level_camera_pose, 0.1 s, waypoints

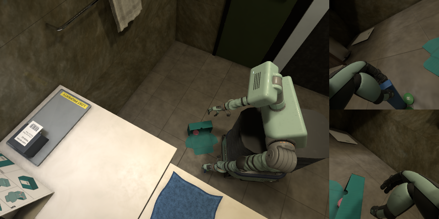R 379 1481 780, -25 95 -18, -92 -17 35, 40, tips 12 13 104, 18 66 105, 4 66 105. L 304 1628 368, 6 97 22, 99 -8 7, 10, tips 13 -27 104, 18 -49 105, 4 -50 105. Base. Camera 1757, -2 87 49, 100 2 0
R595870445475595482408483535040t500500500i500500500m500500500 L576907342506597522599492507010t500500500i500500500m500500500 B500500500

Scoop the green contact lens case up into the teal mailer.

R595871446475595481408483535040 L576907342506597522599492507000t501479492i499514494m500507497 B491436500
